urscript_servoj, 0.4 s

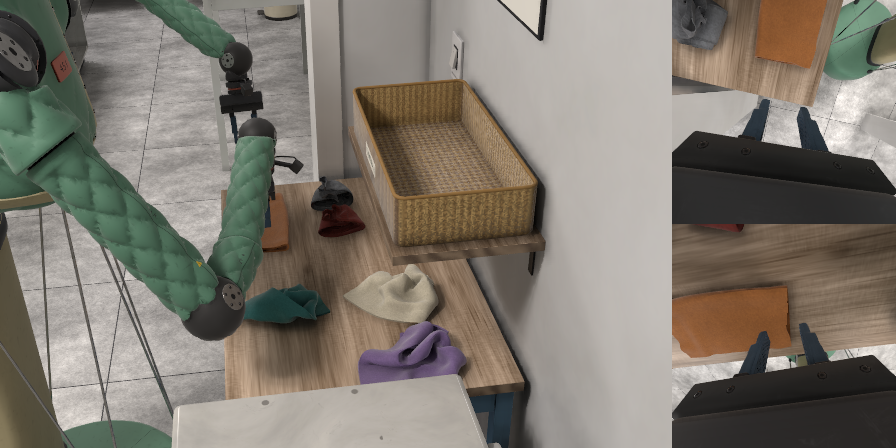R joints 35 13 -71 110 39 -105 75, 505 150 875, 0 1 -100, 8 -100 -1, 42. L joints 17 89 -51 123 84 -50 -60, 476 479 929, 4 -31 -95, -100 -1 -3, 40. Torso joints 856. Base. Camera 495 -1550 1871, 9 85 -52, 99 -12 -3
servoj([0.6149, 0.2321, -1.2469, 1.9199, 0.6767, -1.8384, 1.3061]) # right
rq_move(157) # right
servoj([0.2923, 1.5611, -0.8987, 2.1499, 1.4743, -0.8690, -1.0403]) # left
rq_move(163) # left
set_torso([0.856])
set_base([0.000, 0.000, 0.0000])

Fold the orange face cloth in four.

servoj([0.6072, 0.2236, -1.2270, 1.8964, 0.6701, -1.8491, 1.3831]) # right
servoj([0.2982, 1.5561, -0.8925, 2.1324, 1.5178, -0.8998, -1.0675]) # left
set_base([0.000, 0.000, 0.0001])
